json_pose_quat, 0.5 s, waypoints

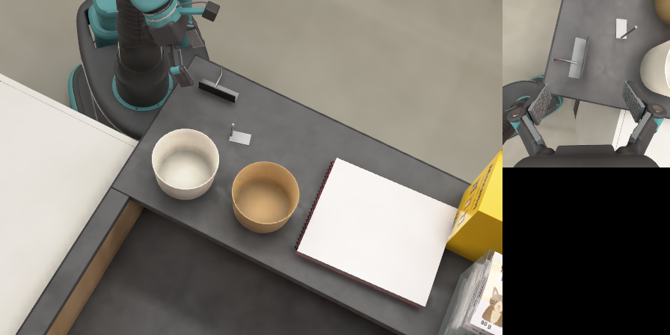R 446 22 1109, 39 34 -86, 86 -47 20, 96. Camera 1212 -242 2388, -37 21 -90, 32 94 9
{"arm": {"position": [0.446, 0.022, 1.109], "rotation": [0.041, -0.816, -0.512, -0.263], "gripper": 0.096}}

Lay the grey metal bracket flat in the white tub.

{"arm": {"position": [0.466, 0.050, 1.129], "rotation": [0.118, -0.877, -0.381, -0.268]}}
